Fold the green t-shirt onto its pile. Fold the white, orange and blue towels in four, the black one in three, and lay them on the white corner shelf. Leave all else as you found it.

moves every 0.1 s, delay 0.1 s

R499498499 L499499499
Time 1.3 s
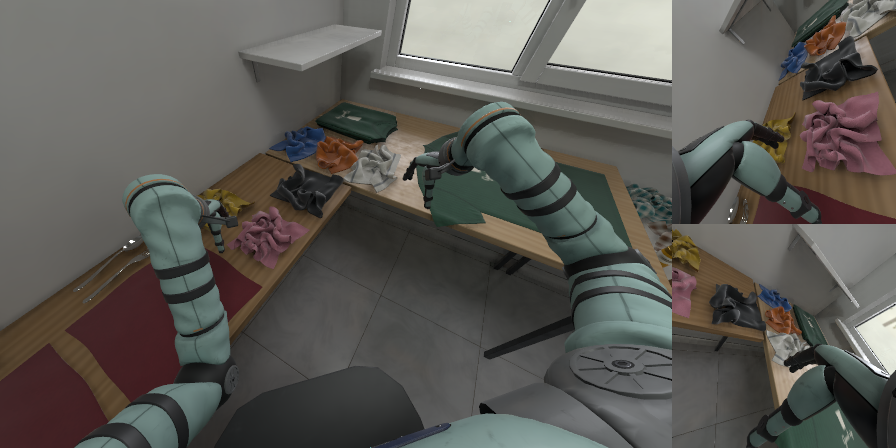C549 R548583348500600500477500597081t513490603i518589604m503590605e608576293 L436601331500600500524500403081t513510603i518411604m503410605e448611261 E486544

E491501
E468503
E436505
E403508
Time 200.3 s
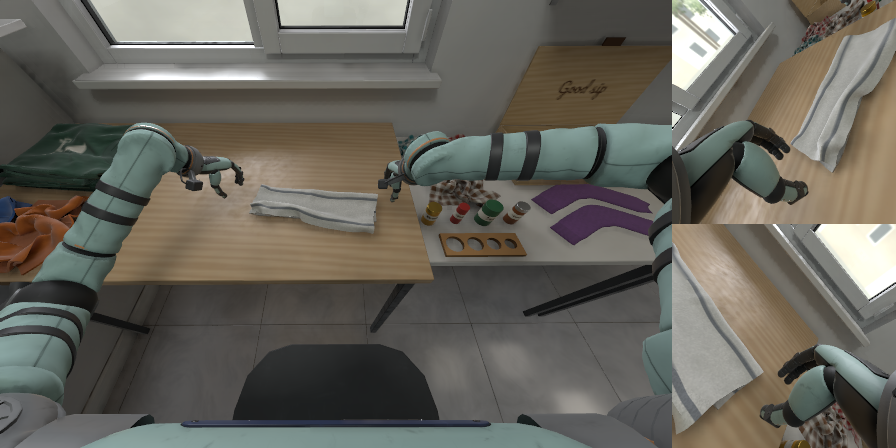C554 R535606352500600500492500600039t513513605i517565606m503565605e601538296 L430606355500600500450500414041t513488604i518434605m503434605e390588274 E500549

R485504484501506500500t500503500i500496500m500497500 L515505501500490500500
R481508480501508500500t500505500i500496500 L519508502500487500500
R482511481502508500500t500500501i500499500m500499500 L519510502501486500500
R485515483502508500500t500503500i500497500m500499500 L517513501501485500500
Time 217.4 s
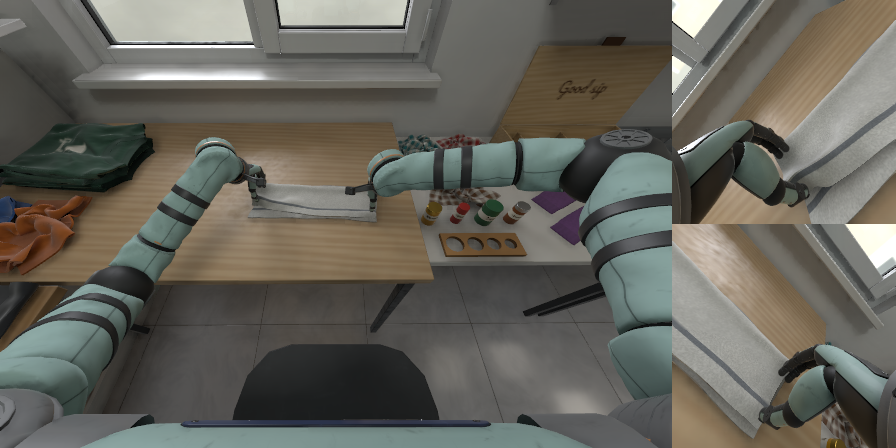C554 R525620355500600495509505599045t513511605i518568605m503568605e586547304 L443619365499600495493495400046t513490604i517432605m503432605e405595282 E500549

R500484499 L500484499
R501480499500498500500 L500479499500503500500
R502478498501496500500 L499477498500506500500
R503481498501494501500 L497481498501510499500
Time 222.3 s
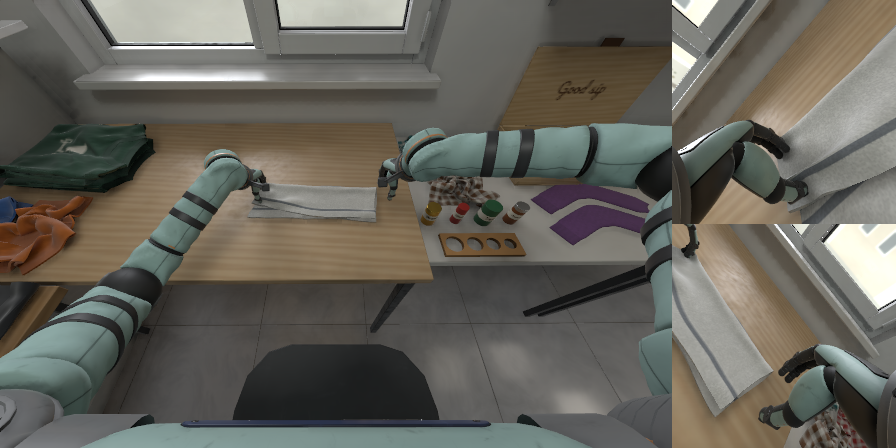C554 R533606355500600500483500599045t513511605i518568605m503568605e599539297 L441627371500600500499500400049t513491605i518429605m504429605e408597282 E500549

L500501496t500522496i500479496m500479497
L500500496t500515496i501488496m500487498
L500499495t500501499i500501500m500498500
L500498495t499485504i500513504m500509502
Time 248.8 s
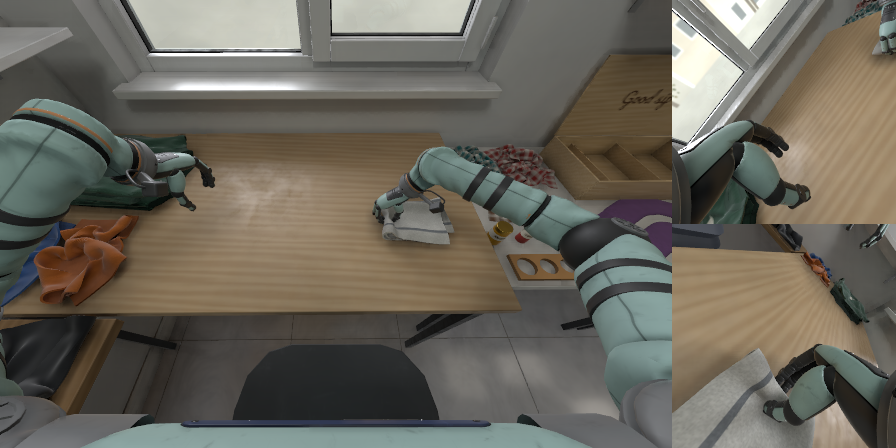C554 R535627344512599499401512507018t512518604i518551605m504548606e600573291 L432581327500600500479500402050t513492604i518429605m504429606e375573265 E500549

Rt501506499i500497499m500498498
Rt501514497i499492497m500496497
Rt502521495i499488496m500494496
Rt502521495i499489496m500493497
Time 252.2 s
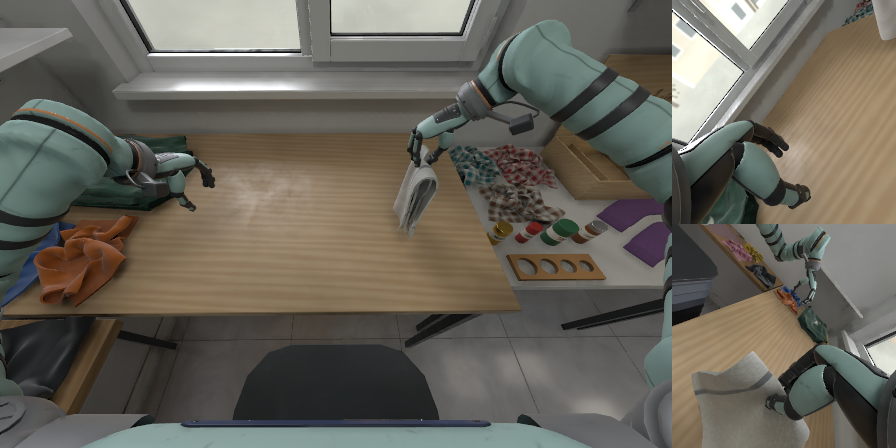C554 R543575343500600500400500507005t513524605i515544605m501541606e611547288 L432581327500600500479500402050t513492604i518429605m504429606e375573265 E500549

hold
hold
hold
hold
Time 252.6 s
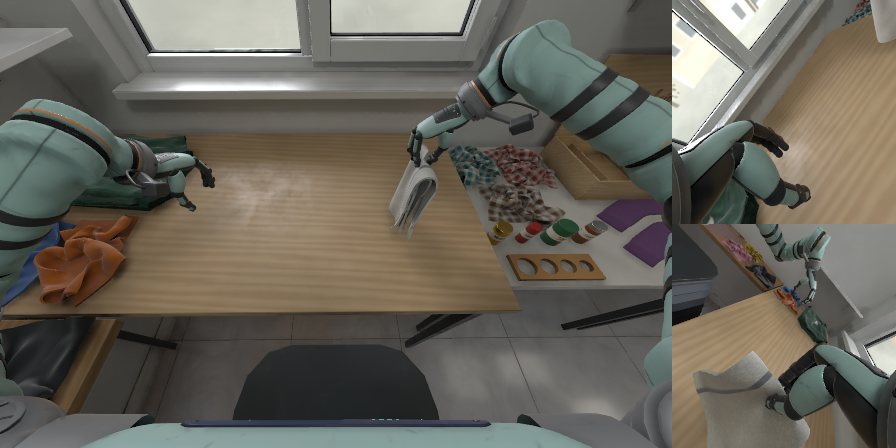C554 R543575343500600500400500507005t513524605i515544605m501541606e611547288 L432581327500600500479500402050t513492604i518429605m504429606e375573265 E500549

hold
hold
hold
hold
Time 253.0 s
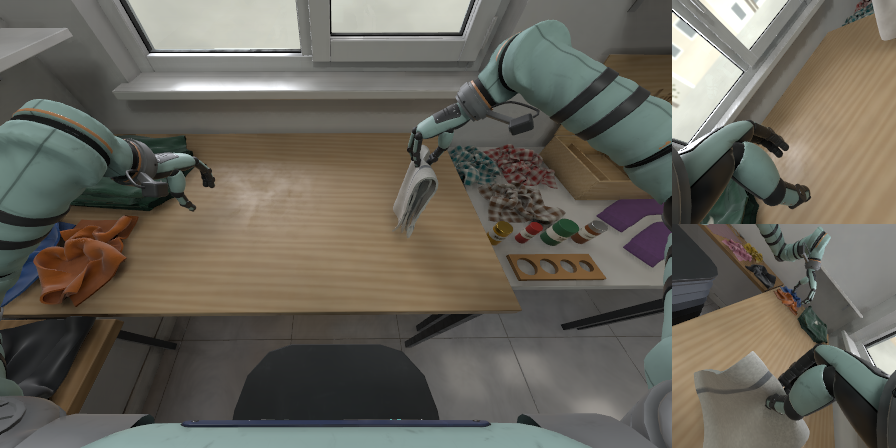C554 R543575343500600500400500507005t513524605i515544605m501541606e611547288 L432581327500600500479500402050t513492604i518429605m504429606e375573265 E500549

hold
hold
hold
hold
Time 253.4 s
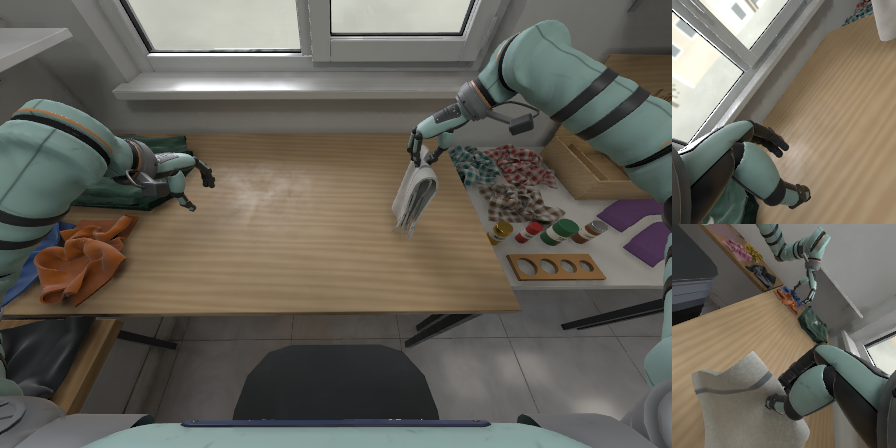C554 R543575343500600500400500507005t513524605i515544605m501541606e611547288 L432581327500600500479500402050t513492604i518429605m504429606e375573265 E500549

hold
hold
hold
hold
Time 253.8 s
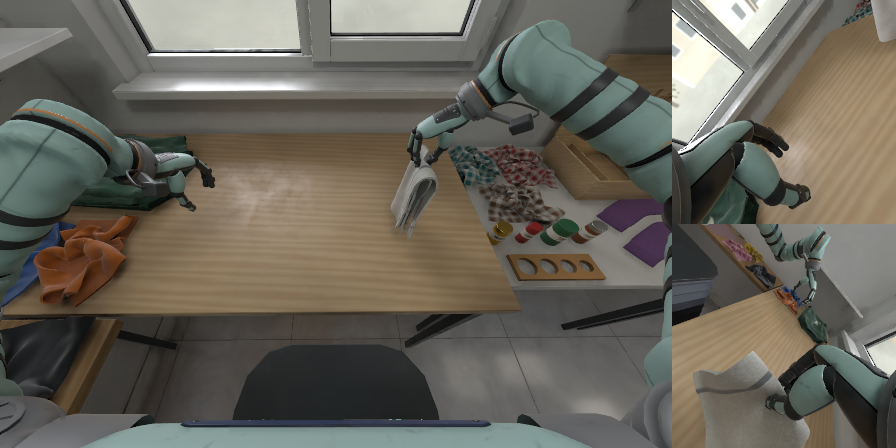C554 R543575343500600500400500507005t513524605i515544605m501541606e611547288 L432581327500600500479500402050t513492604i518429605m504429606e375573265 E500549

hold
hold
hold
hold
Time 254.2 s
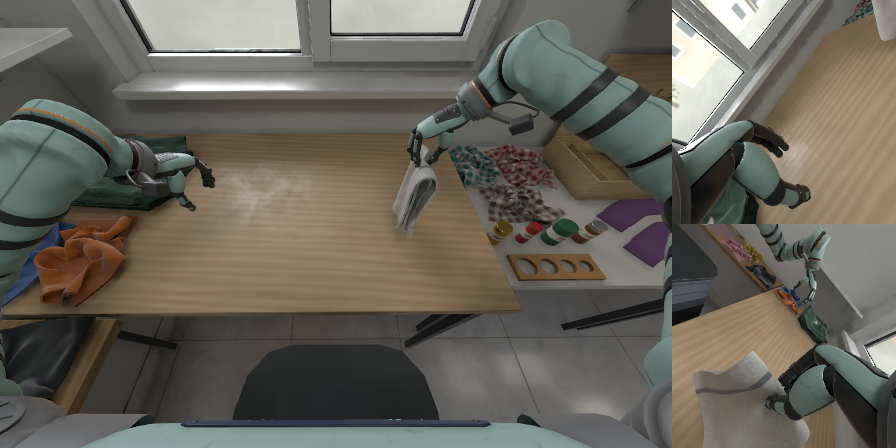C554 R543575343500600500400500507005t513524605i515544605m501541606e611547288 L432581327500600500479500402050t513492604i518429605m504429606e375573265 E500549

hold
hold
hold
R506496497500503501500
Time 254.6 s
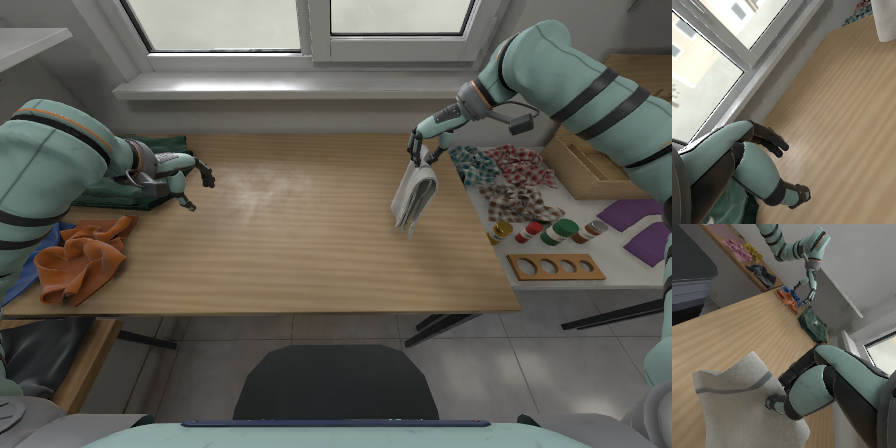C554 R543575343500600500400500507005t513524605i515544605m501541606e611547288 L432581327500600500479500402050t513492604i518429605m504429606e375573265 E500549

R512494495500506501500
R518491493500509500500
R522490492500511501500
R526489490500513501500
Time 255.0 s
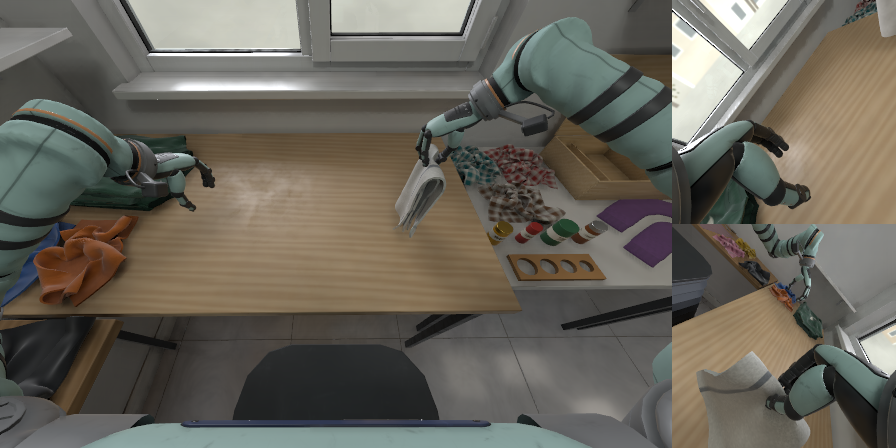C554 R548573341499600500401499516005t512524605i515544605m501541606e615545284 L432581327500600500479500402050t513492604i518429605m504429606e375573265 E500549

R529487489500515501500
R530487489500516501500
R529488489500516501500
R528489488500516501500i501486494
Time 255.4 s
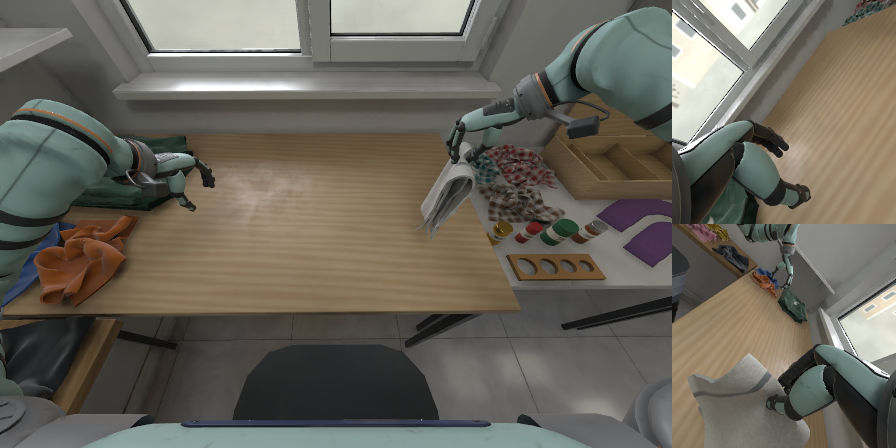C554 R560568337498600501407498537005t512524604i515544605m501541606e623540271 L432581327500600500479500402050t513492604i518429605m504429606e375573265 E500549

R527489488501516501500
R526491487501515501500
R525492487500515501500t502523492i494489495
R524493487500516501500
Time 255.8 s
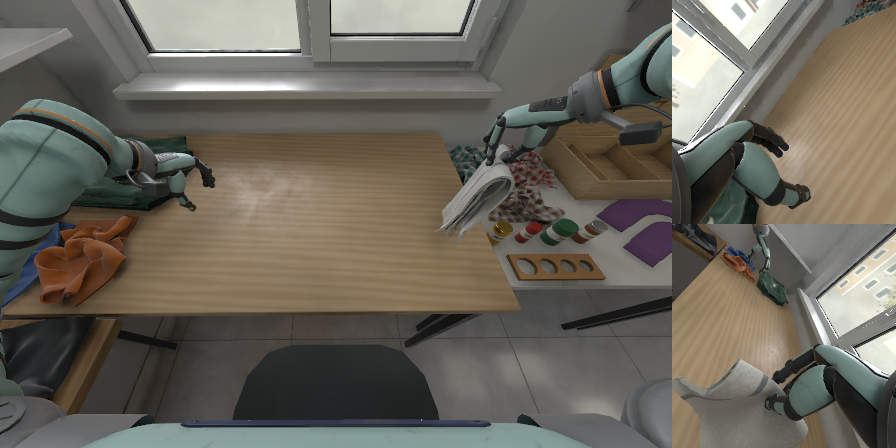C554 R572564332496600503419495559005t513523605i523541605m501541606e629533256 L432581327500600500479500402050t513492604i518429605m504429606e375573265 E500549

R523494487500516500500
R523494486500515500500i502486494m503490495
R522494486500515500500
R521495485501516500500
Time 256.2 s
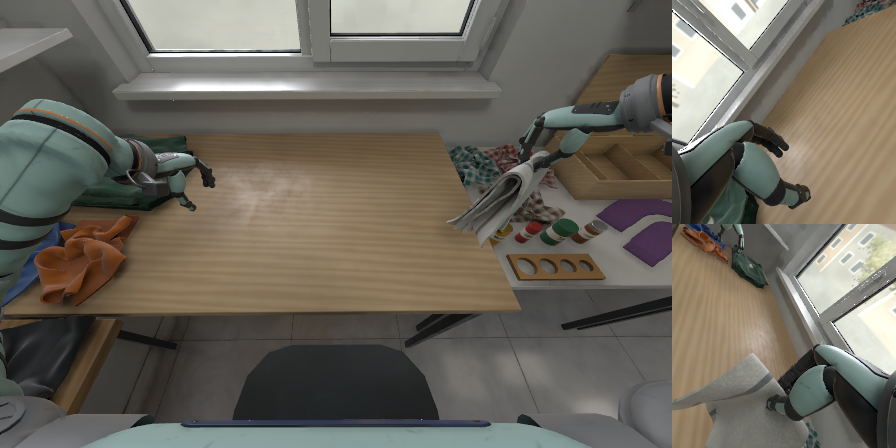C554 R583562327496600504436494577005t511524604i514543605m501541606e629523241 L432581327500600500479500402050t513492604i518429605m504429606e375573265 E500549

R521496485501516500500
R521495485501516500500
R520496484500516500500
R520496484500516500500
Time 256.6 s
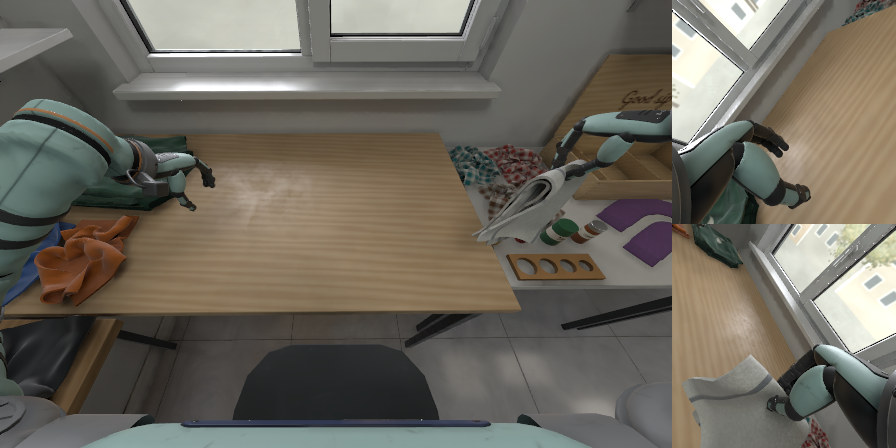C554 R593561321497600507457493590005t510524604i515543605m501541607e624512228 L432581327500600500479500402050t513492604i518429605m504429606e375573265 E500549

R519496484501516500500
R518496483501516500500
R518496483501515500500
R517497483501515500500e487490481
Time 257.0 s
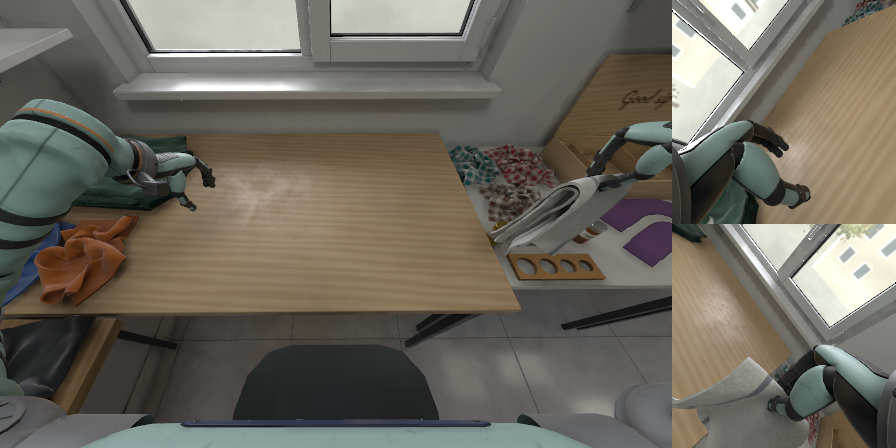C554 R601560314499600508480492598005t509524604i515542605m501541607e617503217 L432581327500600500479500402050t513492604i518429605m504429606e375573265 E500549

R516497483500516500500t506524493e489494482
R515497484500515500500e489495484
R512498486500512500500e490496487
R509498489500509500500t506524492e493497490
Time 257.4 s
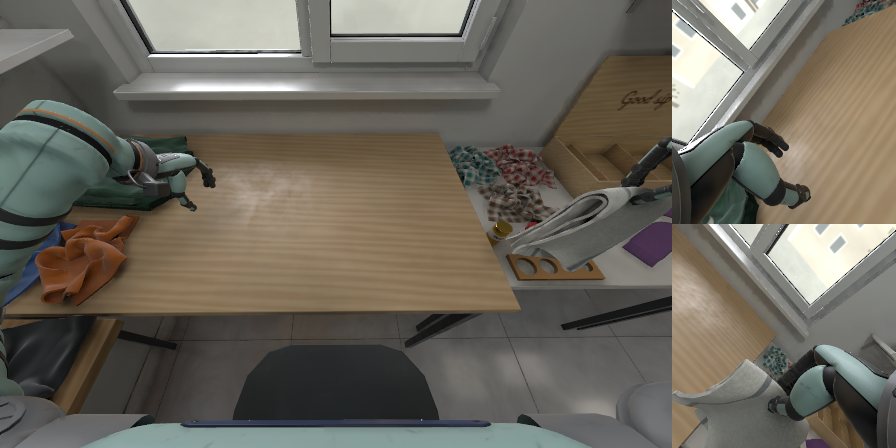C554 R609559307500600510504490599005t508524605i515542605m501542607e611500209 L432581327500600500479500402050t513492604i518429605m504429606e375573266 E500549

R507498492500507500500i502486494e495498493
R503499495500504500500
hold
R500498499
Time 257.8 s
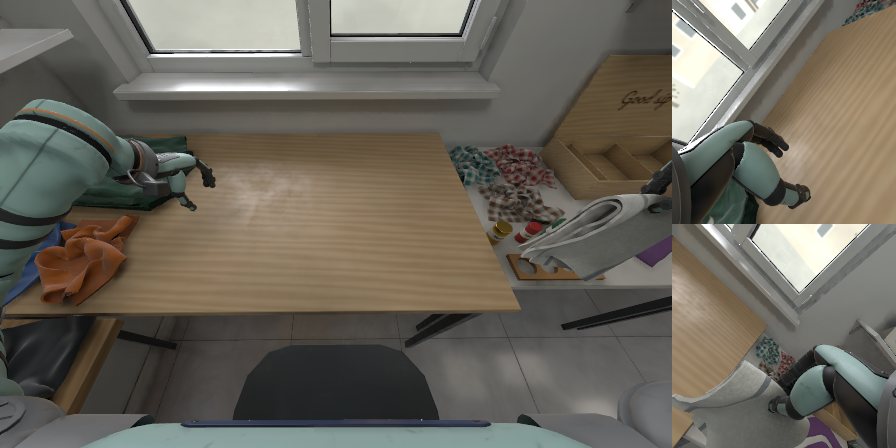C554 R612559304501600510514490598005t508524605i515542605m501542607e609499205 L432581327500600500479500402050t513492604i518429605m504429606e375573266 E500549

hold
hold
R500496498 L500496499e496489497
R500490498501500500500e500491499 L500489498e490468493
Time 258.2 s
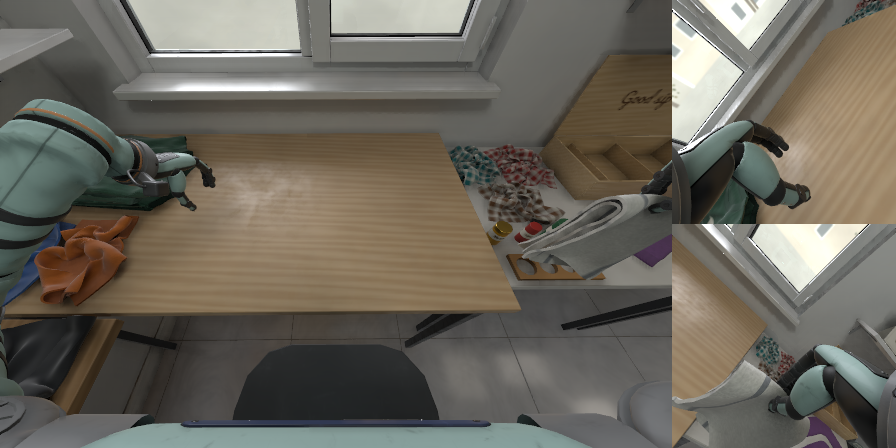C554 R612559304501600510514490598005t508524605i515542605m501542607e609499205 L432581327500600500479500402050t513492604i518429605m504429606e375573265 E500549

R500483497e500483499 L500482498e488453490
R500477497e501478500 L499477498e490448489
R500473498e502477500 L499472498e493448491
R500475499e502478500 L500474499e497458493
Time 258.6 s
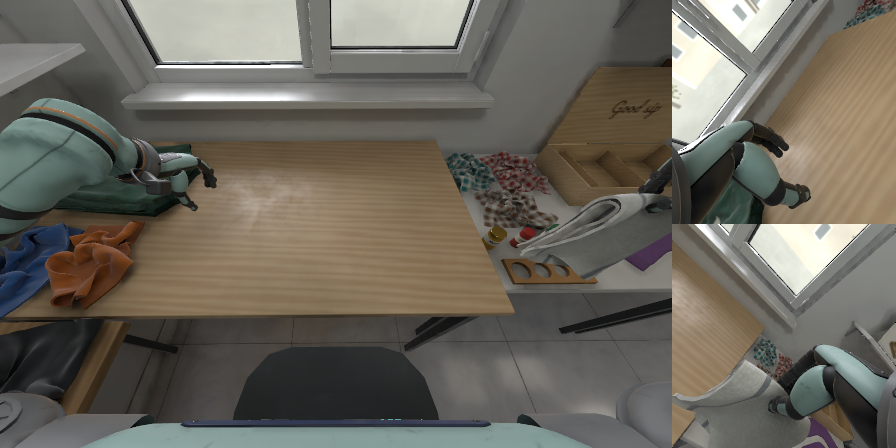C553 R612558306501599511514489598005t508524605i515542605m501542607e609499207 L432580330500600500479500402050t513492604i518429605m504429606e370560265 E500549

R500478500e503479501 L500478500e499467495
R500480500e503479501 L500481500e499471495
R500479499e502479500 L500479500e499471495
R500479499e502479501 L500479499e500472496
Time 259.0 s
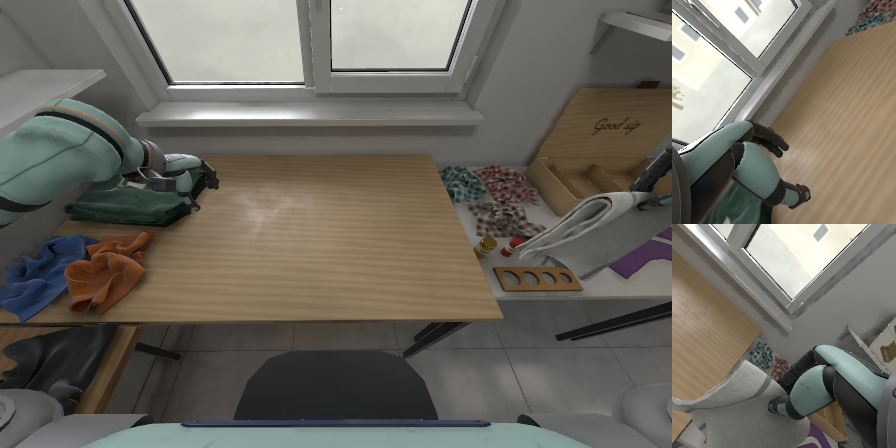C551 R612558310501599510514489598005t508524605i515542605m501542607e610500211 L432580334500600500479500402050t513492604i518429605m504429606e369553266 E500549

R500479499e502479501 L500479498e500473496
R500480499e502479501 L500480499e500474496
R500480499e501478501 L500480500e500473497
R499481499e501478502 L500482500e500473497
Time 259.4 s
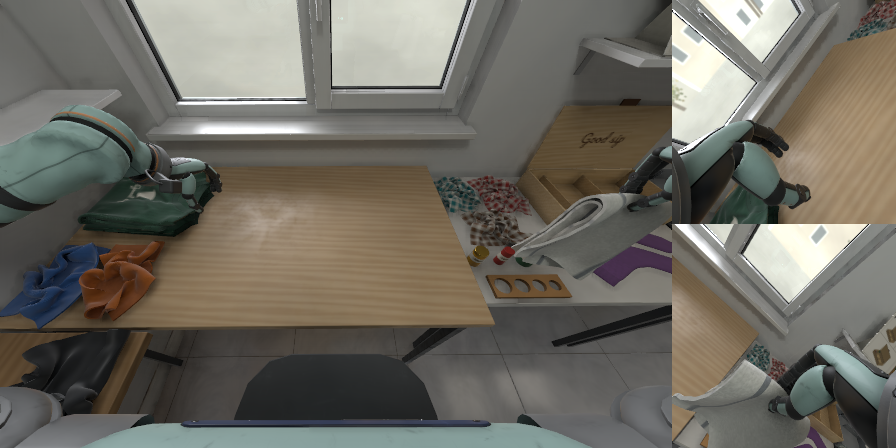C550 R612559313501599511514489598005t508524605i515542605m501542607e611500214 L432581337500600500479500402050t513492604i518429605m504429606e370551268 E500549

R499486500e502478503 L499487499e500476497
R500493500e501486503 L499493499e499484497
Le500492499
hold
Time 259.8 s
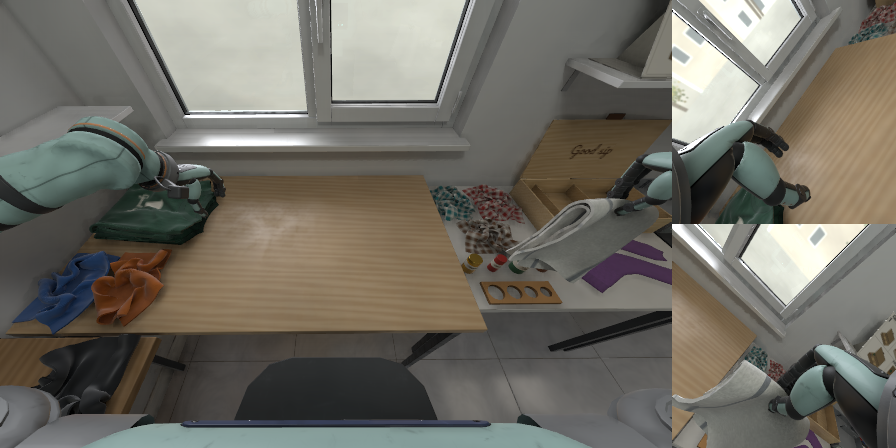C549 R612562315501599511514489598005t508524605i515542605m501542607e612500217 L432585339500600500479500402050t513492604i518429605m504429606e369549269 E500549

hold
hold
hold
B500500501
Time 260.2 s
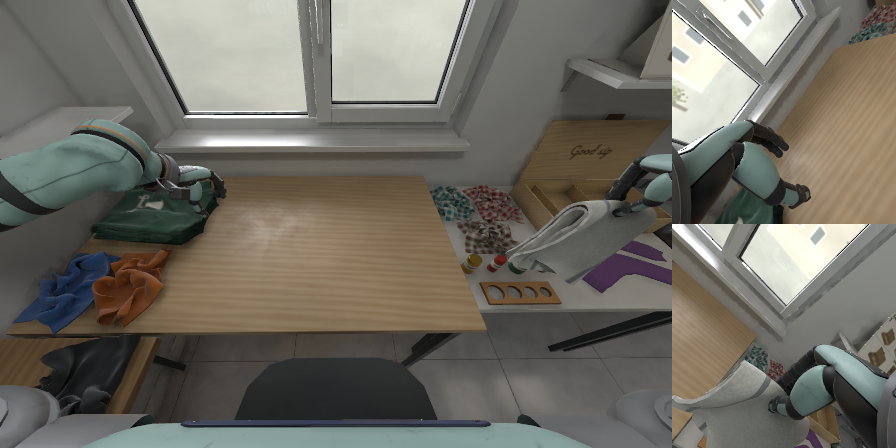C549 R612563315501599510514489598005t508524605i515542605m501542607e612500217 L432585339500600500479500402050t513492604i518429605m504429606e369549269 E500549

B500500504
B501501511
B502502518
B502502524
